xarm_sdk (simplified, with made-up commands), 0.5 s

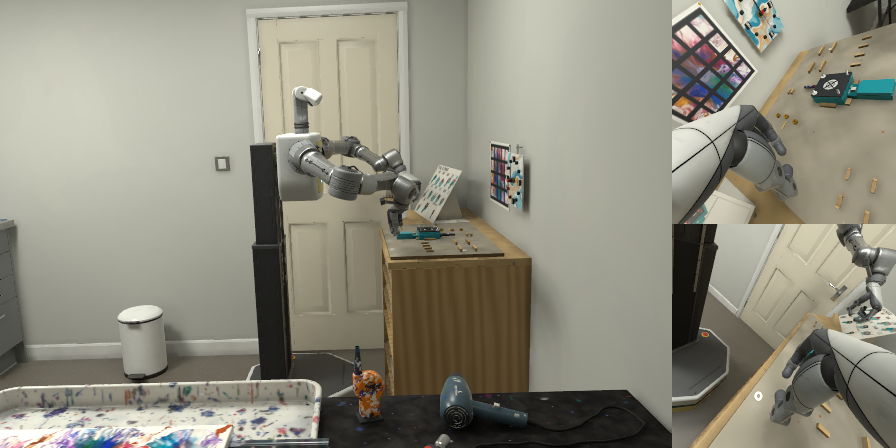R 430 -203 959, 0 6 -100, -19 98 6, 9, tips 17 33 122, 18 69 123, 7 47 80, -11 43 71. L 537 252 1024, 0 0 -100, -83 56 0, 6, tips 17 -35 122, 18 -67 124, 6 -47 80, -11 -43 71. Base. Camera 313 -2492 1437, -5 98 -18, 100 4 -4
right.set_servo_cartesian([430.4, -202.8, 959.2, 176.8, 0.5, -169.2])
right.set_gripper_position(74)
right.move_thumb(16.7, 32.9, 122.4)
right.move_index(18.3, 69.2, 123.4)
right.move_middle(6.7, 47.0, 80.2)
right.move_ring(-10.6, 43.5, 70.9)
left.set_servo_cartesian([537.0, 251.7, 1023.6, 179.9, 0.1, -124.0])
left.set_gripper_position(50)
left.move_thumb(17.0, -34.6, 122.1)
left.move_index(18.1, -67.3, 124.0)
left.move_middle(6.5, -46.5, 79.7)
left.move_ring(-10.5, -43.3, 70.8)
base.move(0.0, 0.0, 0.0)

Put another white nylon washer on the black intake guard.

right.set_servo_cartesian([429.6, -203.9, 941.1, 176.9, -0.1, -168.6])
right.set_gripper_position(72)
right.move_thumb(16.9, 33.1, 121.6)
right.move_index(18.2, 69.3, 123.4)
right.move_middle(6.7, 46.7, 79.5)
right.move_ring(-10.6, 43.3, 70.7)
left.set_servo_cartesian([537.3, 251.7, 1023.4, 179.9, 0.1, -124.0])
left.set_gripper_position(45)
left.move_thumb(16.8, -35.1, 122.1)
left.move_index(18.0, -66.8, 123.8)
left.move_middle(6.3, -46.8, 80.0)
left.move_ring(-10.6, -43.2, 70.6)
base.move(-0.1, -0.2, 0.0)
